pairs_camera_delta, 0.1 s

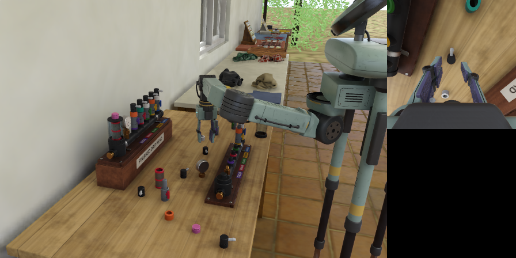R 53 38 1496, -2 93 36, -97 7 -21, 42. Base. Camera 1459, 2 -93 -36

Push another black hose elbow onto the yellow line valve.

position x=+0 y=+22 z=+9 rotation rx=-0.1 ry=+2.9 rz=+1.1 | base forward=+0 left=+0 turn_left=+0.0
